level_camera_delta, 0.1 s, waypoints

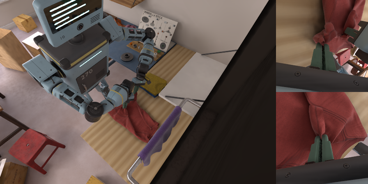R -144 1026 598, -20 94 -27, -90 -29 -32, 3. L -62 992 708, -34 82 -46, -69 -55 -47, 3. Base. Camera 1854, -3 81 58, 100 4 0

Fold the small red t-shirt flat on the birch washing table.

R500505501498502500497 L500499500500500500497 B500500500
